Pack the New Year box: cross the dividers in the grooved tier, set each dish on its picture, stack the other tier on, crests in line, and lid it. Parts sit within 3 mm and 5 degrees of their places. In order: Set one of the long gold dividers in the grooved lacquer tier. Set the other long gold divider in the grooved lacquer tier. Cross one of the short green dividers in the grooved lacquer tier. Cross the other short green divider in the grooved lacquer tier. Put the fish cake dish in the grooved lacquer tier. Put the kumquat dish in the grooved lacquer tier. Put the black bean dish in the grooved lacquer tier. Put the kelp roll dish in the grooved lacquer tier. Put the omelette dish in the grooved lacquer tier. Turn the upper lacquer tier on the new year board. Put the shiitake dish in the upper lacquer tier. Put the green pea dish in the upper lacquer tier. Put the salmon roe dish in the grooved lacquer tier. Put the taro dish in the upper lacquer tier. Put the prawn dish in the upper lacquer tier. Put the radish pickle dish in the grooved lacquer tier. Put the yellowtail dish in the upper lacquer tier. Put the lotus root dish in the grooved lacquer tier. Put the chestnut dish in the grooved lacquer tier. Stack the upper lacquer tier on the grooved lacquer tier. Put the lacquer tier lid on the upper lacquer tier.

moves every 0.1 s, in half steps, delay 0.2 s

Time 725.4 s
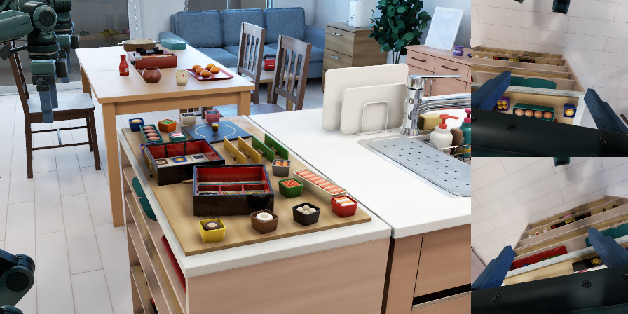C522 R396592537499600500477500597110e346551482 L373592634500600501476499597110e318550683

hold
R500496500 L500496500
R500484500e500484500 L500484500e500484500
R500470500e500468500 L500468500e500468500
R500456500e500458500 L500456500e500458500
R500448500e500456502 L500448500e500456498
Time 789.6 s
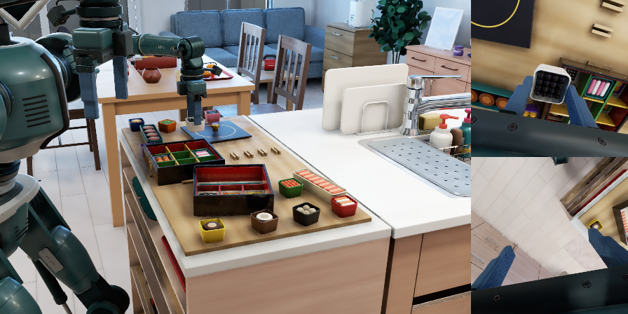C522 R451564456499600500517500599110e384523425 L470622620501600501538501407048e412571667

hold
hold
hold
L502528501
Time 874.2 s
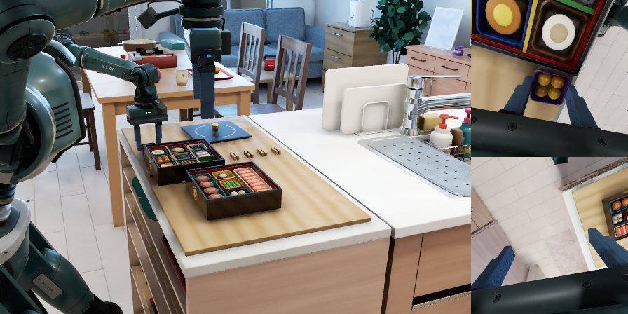C522 R490564457499600500481500598110e437521405 L436640614500600500410499457048e367573640

L500462500
L504426498
L521410487
L543420469501502501500
L575452450501504501500
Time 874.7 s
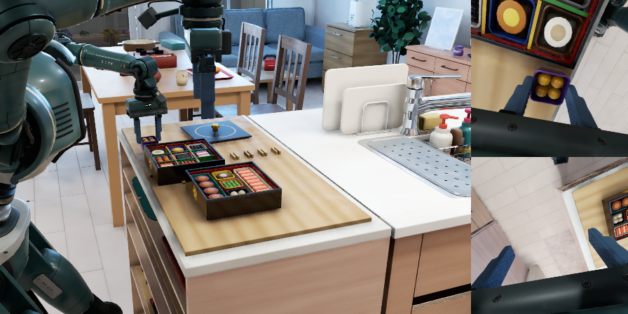C522 R490564457499600500481500598110e437521405 L436633614500600500410500457048e366573640

Re500500500 L600484435500506500500e637504506
L611500429500506500500
L612502427501506499500
L611504426500506497500
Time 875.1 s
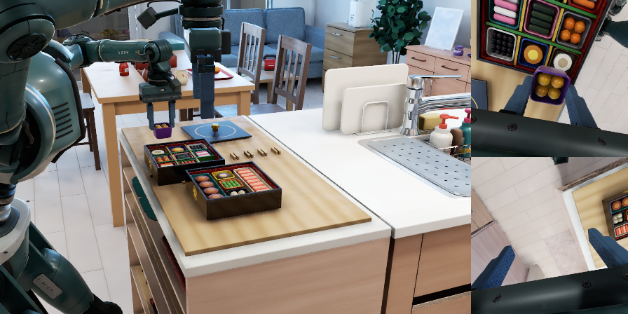C522 R490564457499600500481500598110e437521405 L450622604499600500409499459048e387574642

L608506429500506497500
L589516441
L565526457499502499500
L533520479
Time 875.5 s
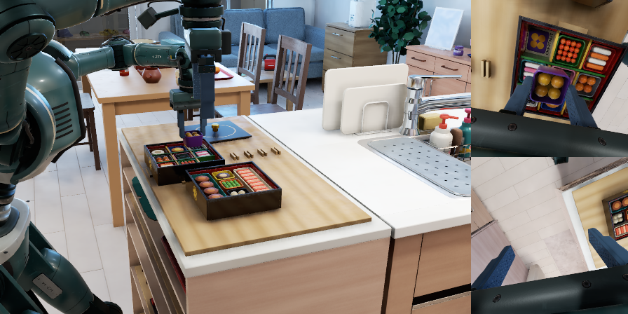C522 R490564457499600500481500598110e437521405 L474622588499600501407500463048e416575634

L511510494
hold
hold
L499528501
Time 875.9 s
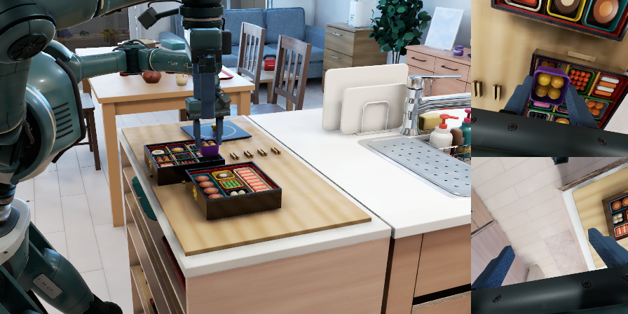C522 R490564457499600500481500598110e437521405 L483626582500600501407500464048e425577629

L499550501
L500540503
L501516501
hold
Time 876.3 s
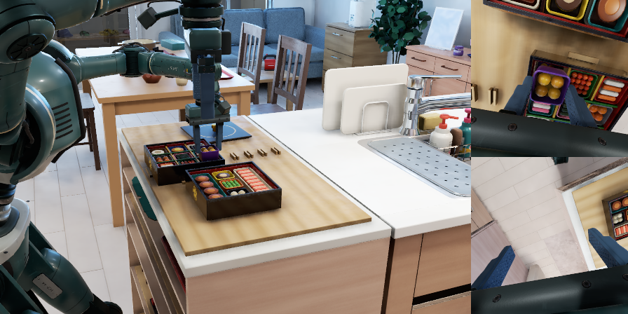C522 R490564457499600500481500598110e437521405 L483631582500600501407500464048e424579630

L500502500500502500510
hold
hold
hold
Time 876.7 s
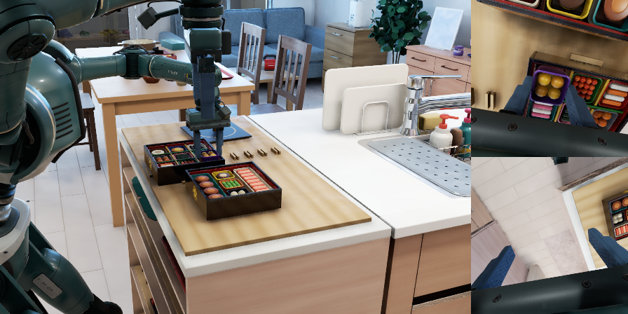C522 R490564457499600500481500598110e437521405 L483633583500600501407500464051e424580630

hold
hold
L501468496500490500500
L507440490499478501492e510472495
L514446480497454503500e524472487
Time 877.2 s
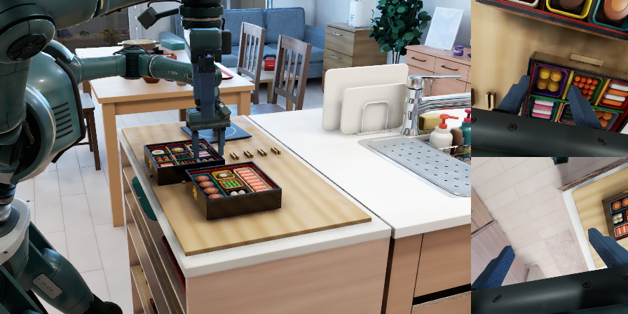C522 R490564457499600500481500598110e437521405 L483633583500600501407500464058e424580630

L519472471496432504500
L522492465495422506500
L523496464493420504500
L523500464493420504500
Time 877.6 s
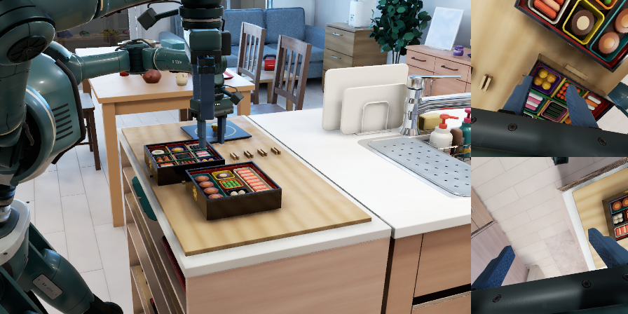C522 R490564457499600500482500598110e437522405 L486623578498600498427497431050e428576627

L524500465493420502500
L524500465492418500500
L524500465492418500500
L526500467493420499500
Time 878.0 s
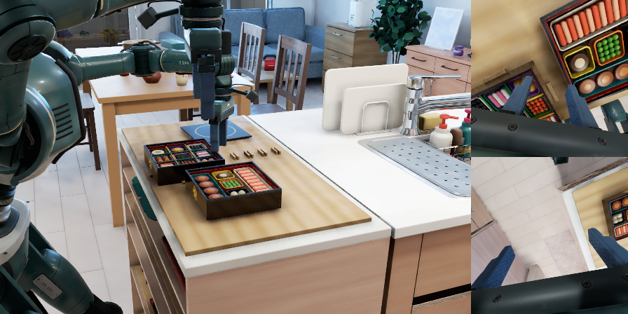C522 R490564457499600500481500598110e437522405 L491623570499600492479492403050e434576623

L526500467493420499500
L526498467494420497500
L527498468493420496500
L527498468494420495500e515496484
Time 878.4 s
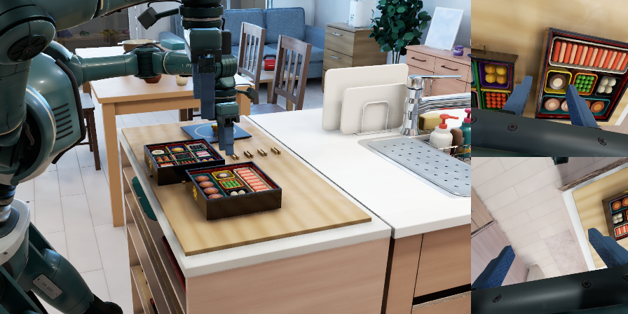C522 R490564457499600500481500598110e437522405 L496623563506599488538487408050e437577620

L527500468494420495500e518494481
L524500468496420496500e523490475
L526500469497418494500e526498469
L527498471498418493500e529498464
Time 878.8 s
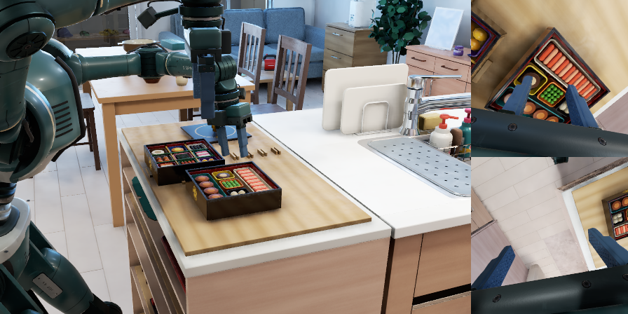C522 R490564457499600500481500598110e437521405 L502623556517598491582481446050e441577616

L523498472498422493500e530496462
L519502477498432493500e524494465
L516500482498448496500e519496471
L510496490500470497500e511494483
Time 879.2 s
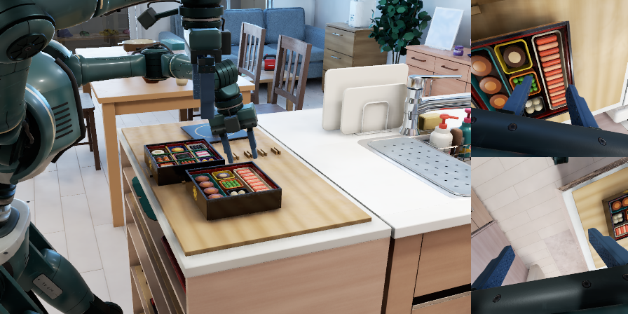C522 R490564457499600500482500598110e437521405 L507623550524597502597476500050e447576608

Le505500491
hold
hold
B500500501
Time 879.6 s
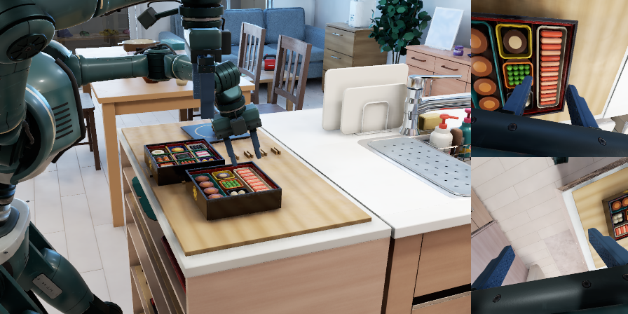C522 R490564457499600500481500598110e437522405 L509623548525597507595474518050e449575604

B497500511
B491501528
B485503544
L497498503499500499500 B483503551
B484503548
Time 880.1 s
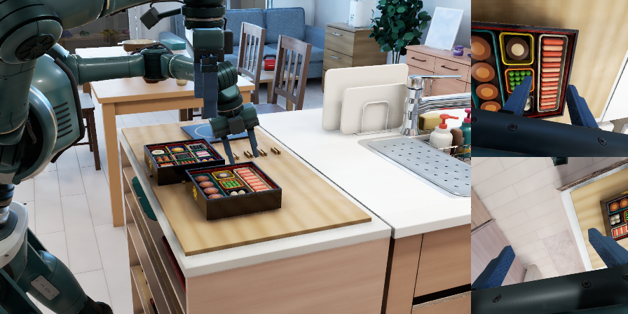C522 R491564461499600500478500598110e440522407 L506623552525597508594474521050e444575606

B489502534
B495501516
hold
hold
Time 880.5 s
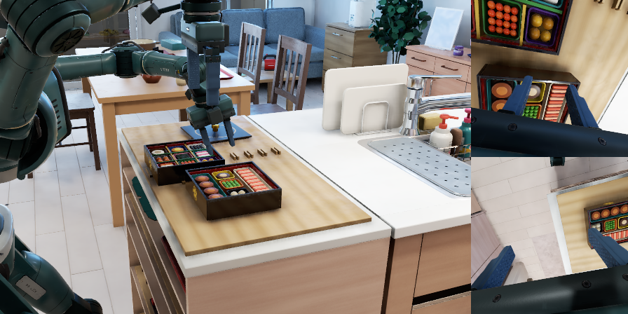C522 R488564476499600500465500594110e446521416 L491623569524596510590474534050e423575614

hold
L500500500
hold
hold
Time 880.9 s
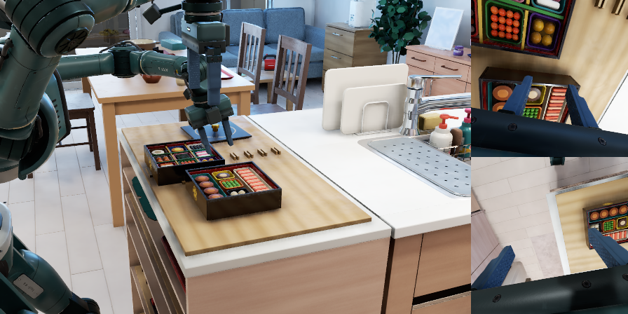C522 R489564476499600500464500593110e446521416 L491623569524597510590474534050e423575614

hold
R500500497500502500500
R503502490500504500500
R506504481503508500500
R507506470504514499500
R509508458506518501500e484514469
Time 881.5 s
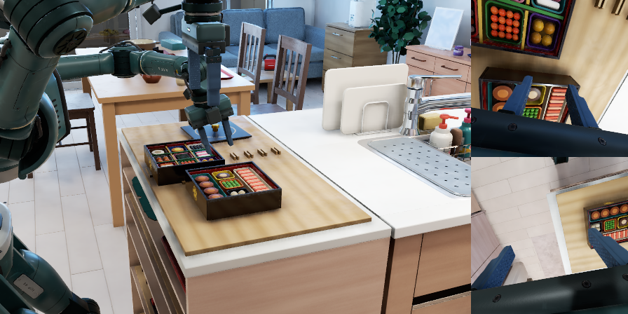C522 R489564475499600500466500594110e446522415 L491623569524597510590474534050e423575614

R510512450507522502500e480518463
R511516444508526501500e478526457
R509524438510530503500e479534451
R507532435512532506500e476542448
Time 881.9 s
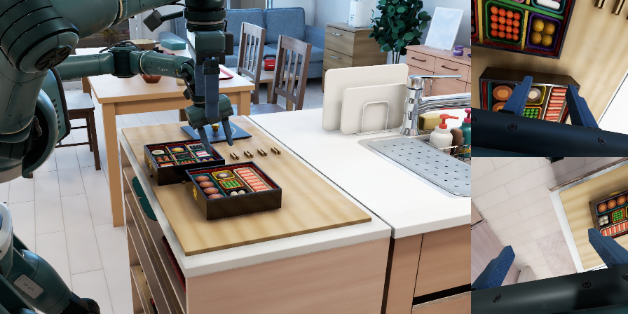C522 R491566466499600505481495598110e443525409 L491623569524597510590474534050e423575614

R505542436513532508500e478552447
R501552442514532509500e479562448
R497562450517532512500e480570450
R495572459519532516500e487580455
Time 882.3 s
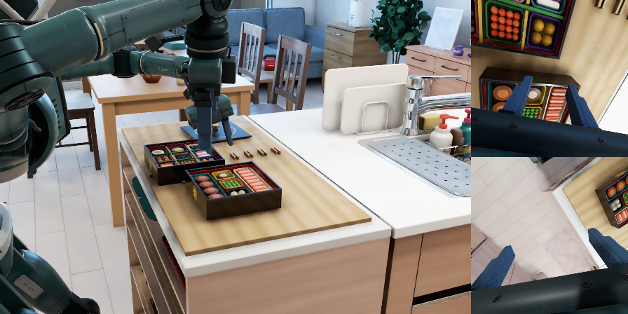C522 R492574452497599515505485599110e438535398 L491623569524597510590474534050e423575614

R492580473519532518500e493592460
R491586492520528520500e498592471
R493586510518526521500e506598481
R498580527516526521500e517596492
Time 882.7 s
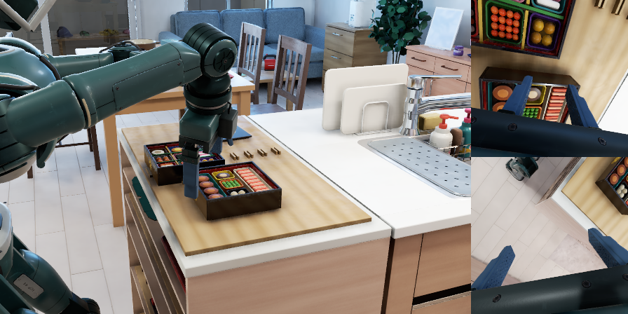C522 R491590444491595531530473591110e435552388 L491623569524597510590474534050e423575614

R504572539513526520500e521592502
R510564547510526520500e530582513
R516554555506526518500e537570523
R524542562502526516500e542558529
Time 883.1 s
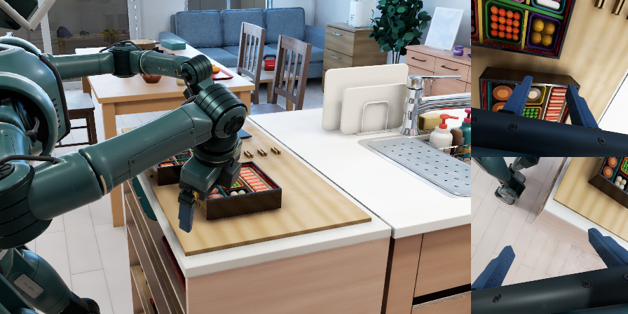C522 R491607451484588544552469580110e437573386 L491623569524597510590474534050e423575614

R525534566498526514500e546546535
R525528571495524514500e551534542
R525520576493522510500e556524548
R524514579490520507500e559510553
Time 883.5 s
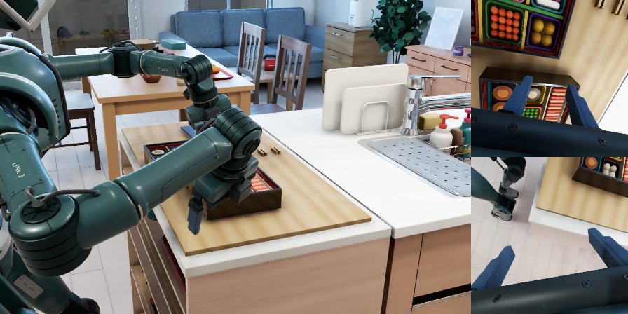C522 R495616465483586548569476568110e447586392 L491623569524597510590474534050e423575614

R523508580488518504500e559500556
R521502579486516501500e555494557
R519498576485516496500e553486561
R518494571482516493500e549476559
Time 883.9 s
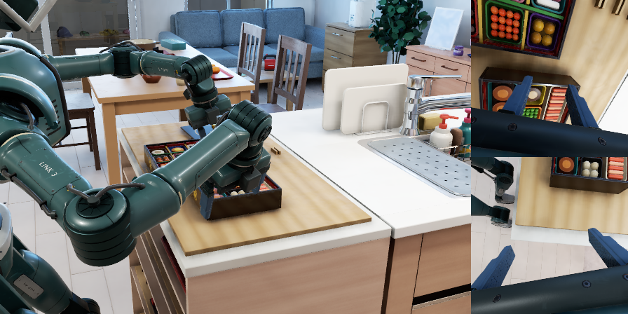C522 R501619482484589543579486559110e459589403 L491623569524597510590474534050e423575614

R517488567483516490500e543468555
R517484560483516488500e537460550
R517484552484514485500e531460549
R516482545484514485500e526456545
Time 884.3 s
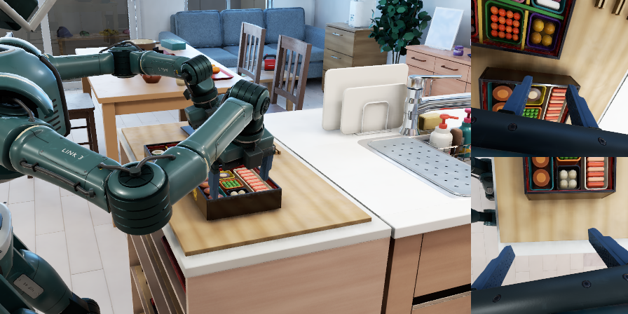C522 R505617497493595532585489551110e470585416 L491623569524597510590474534050e423575614

R517480540486514485500e521456542
R517480532488514484500e516458538 Le502498499
R516480528490512483500e511458532
R514480522491512484500e509466528
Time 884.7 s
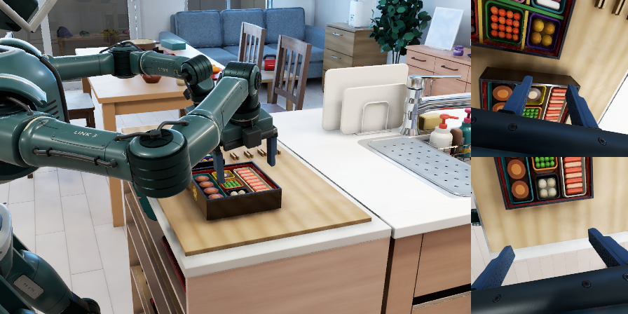C522 R509613506507598520589485543110e476575426 L491623569524597510590474534050e423575614

R513480518492510486500e506470525
R512484513493508488500e505474524
R510488510494506489500e502476516
R508492507497504492500e501482512
